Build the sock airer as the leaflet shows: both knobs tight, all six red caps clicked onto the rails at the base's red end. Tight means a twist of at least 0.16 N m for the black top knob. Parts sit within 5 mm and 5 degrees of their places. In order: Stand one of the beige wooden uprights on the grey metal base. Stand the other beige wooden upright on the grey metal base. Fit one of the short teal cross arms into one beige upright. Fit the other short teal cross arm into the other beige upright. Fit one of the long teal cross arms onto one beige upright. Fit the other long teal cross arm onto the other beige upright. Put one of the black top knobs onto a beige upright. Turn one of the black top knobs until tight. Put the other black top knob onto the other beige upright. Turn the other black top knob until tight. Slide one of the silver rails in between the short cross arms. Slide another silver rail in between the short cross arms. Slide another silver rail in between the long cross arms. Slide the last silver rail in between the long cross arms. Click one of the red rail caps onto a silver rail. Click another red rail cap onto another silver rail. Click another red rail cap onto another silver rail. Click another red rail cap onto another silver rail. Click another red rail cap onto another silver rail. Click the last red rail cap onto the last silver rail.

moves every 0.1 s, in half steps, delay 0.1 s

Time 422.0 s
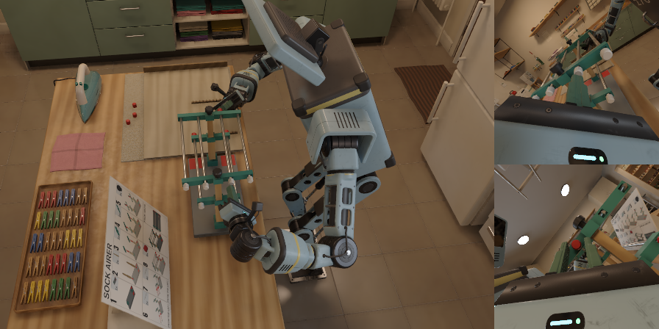C549 R481779552475456414424564489032e523817670 L491779465477505597563577511000e573807427

R478540562514508493500 L430500481
R446552570529514489500 L433500487
R417556565542520486500 L448500489
R398556559548524482500 L462502491
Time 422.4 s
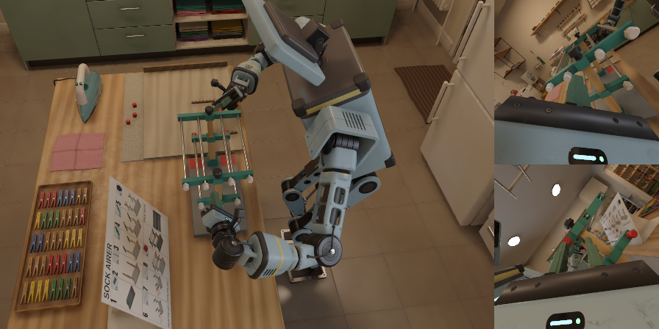C549 R476787564468467411427568500032e527807683 L478779460477505597563577511000e559803427

R393556556550526481500 L480502495
R394556559550526481500
R392556562553526480500e463440509
R391556564553526480500e456444500
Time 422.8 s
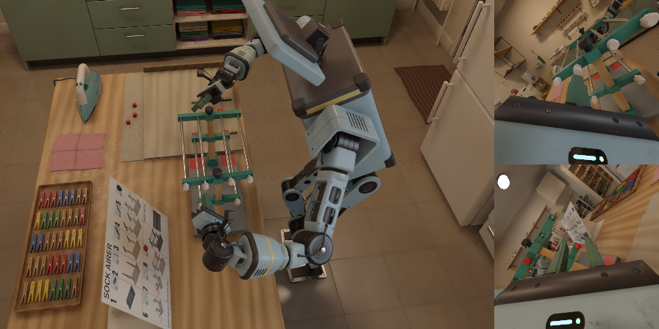C549 R454800577450504413440570538032e524795688 L473780459477505597563577511000e554803428

R393554565550526481500e455460488
R395554564550526481500e450476475
R396554567553526480500 L500500500
R398552568553526480500
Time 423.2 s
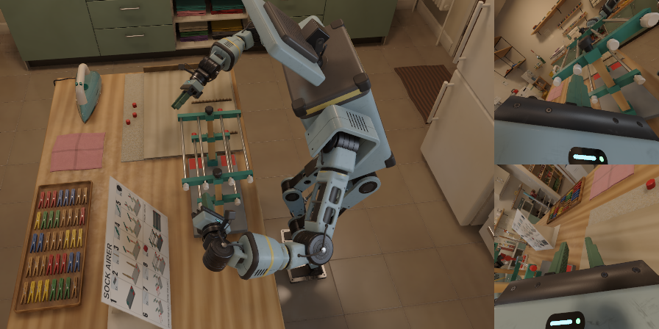C549 R430812591439542433459555573032e514786686 L473780459477505597563577511000e554803428

R398552568550526481500
R398550568550526481500
R404548566550526483500
R413542559547524484500e438482420
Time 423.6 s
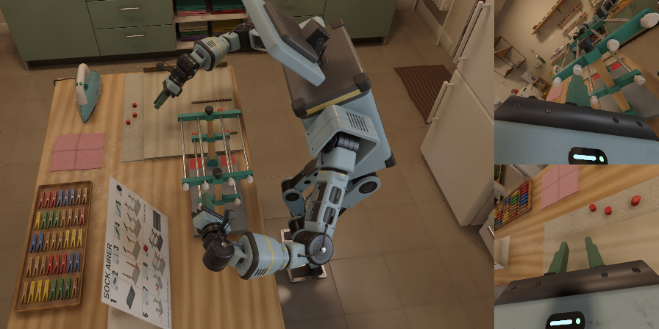C549 R408823605438571467481528594032e501784675 L473779459477505597563577511000e554803428

R435532545536518488500
R454520532526512492500
R477514516
R492504503504502500500
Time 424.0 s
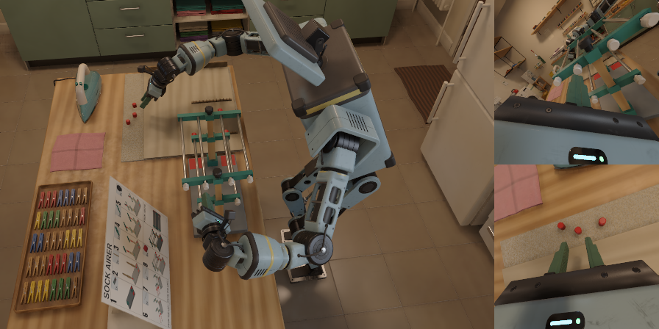C549 R394830616443582496495502600032e491781660 L473780459477505597563577511000e554803428

hold
hold
hold
hold
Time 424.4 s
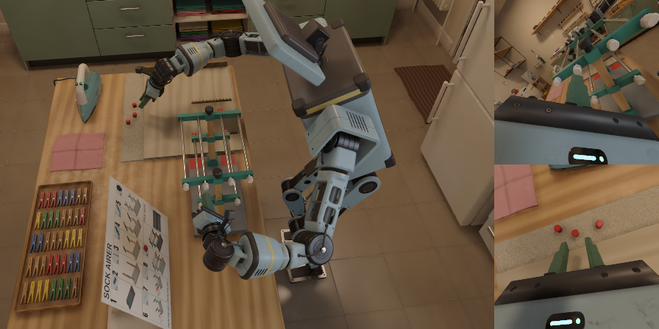C549 R393830616443582498496500600032e490781659 L473779459477505597563577511000e554803428

R500500500
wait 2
R488518497
R476538495
R468552494
R465552495500502500500
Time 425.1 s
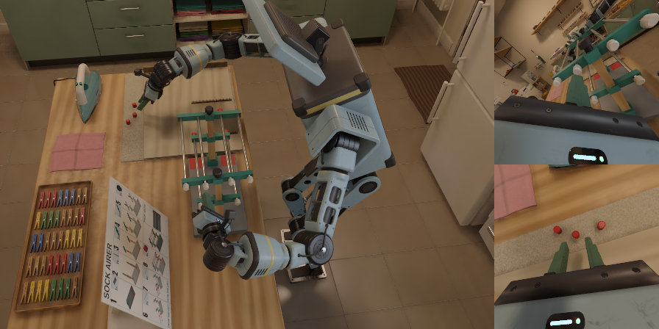C549 R391834616443582498496500600032e489783656 L473779459477505597563577511000e554803428

R471546496
R477534498
R487518500
hold
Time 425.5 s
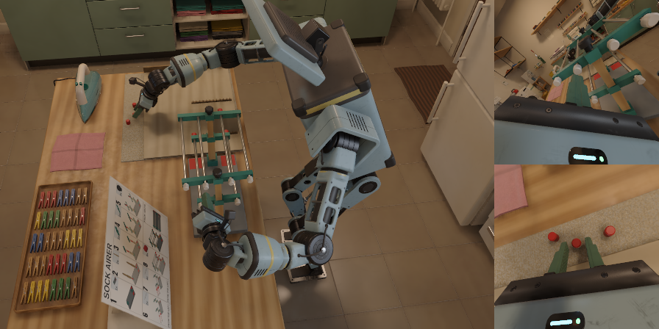C549 R384844615443582498497500600032e486786645 L473779459477505597563577511000e554803428

hold
R500500500500500500468
hold
hold
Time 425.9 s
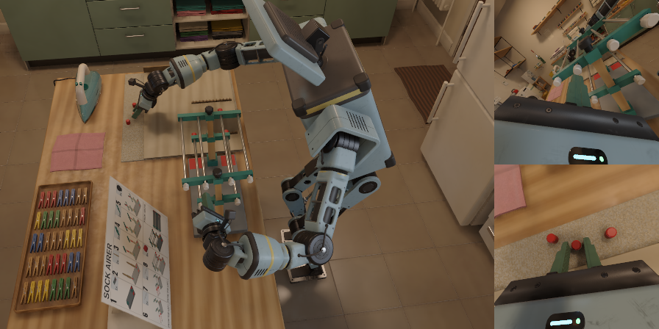C549 R384845615443582498497500600020e486786645 L473779459477505597563577511000e554803428

hold
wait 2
R503474499
R508448493496498500500
R530428478482498501500
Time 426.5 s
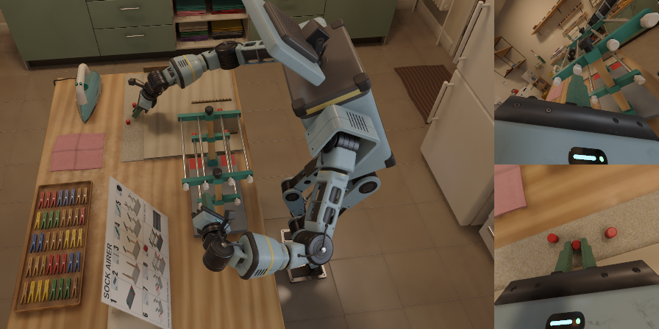C549 R384843615443582498497500600017e486786645 L473780459477505597563577511000e554803428

R554426463470496499500
R574430448459494499500
R587440435450492499500
R594444429447490500500
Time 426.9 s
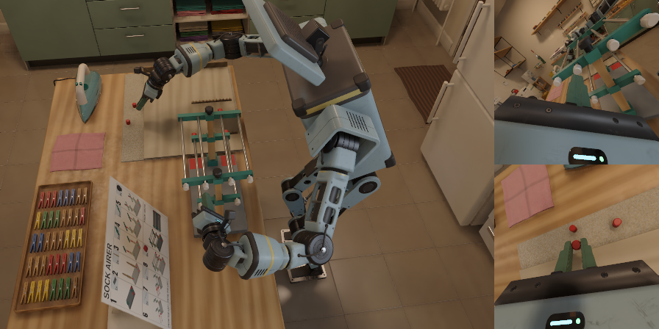C549 R394827607443580481495520598017e491783660 L473779459477505597563577511000e554803428

R596442430445490499500e549510565
R595440432445492499500e546510557
R595440432445492499500e547512550
R595442432445490499500
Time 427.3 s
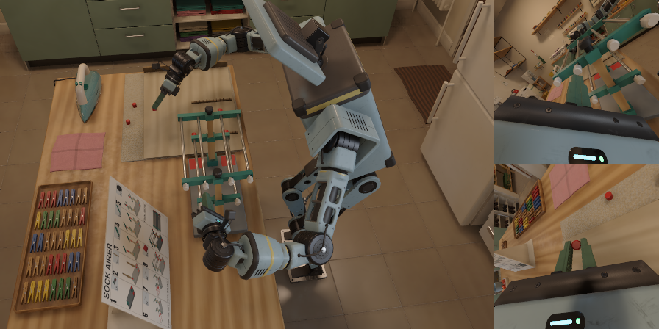C549 R414814593445565448489556582017e501785674 L473779459477505597563577511000e554803428

R597436433445490501500
R596438434445492499500
R596436436445492499500
R596436436445490499500
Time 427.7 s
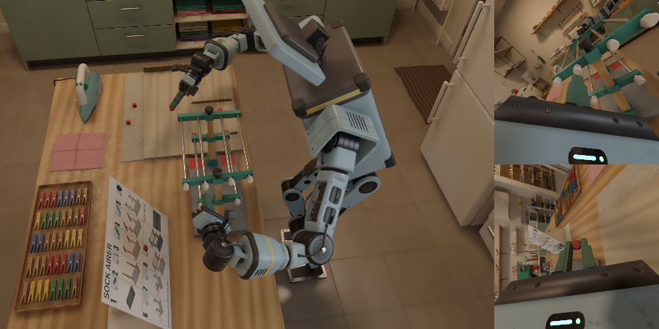C549 R435801579448540424485583554017e510790681 L473779459477505597563577511000e554803428

R595438438446490502500
R591440441449492501500
R583444448453494501500e532584464
R565456460464494501500e528572462
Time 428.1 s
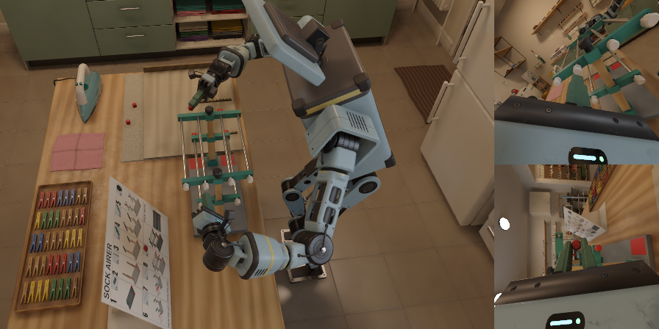C549 R455788566453508412483597518017e517802680 L473779459477505597563577511000e554803428

R543470474476496500500e522554466
R521484488487498500500e512528479
Re503510493
hold
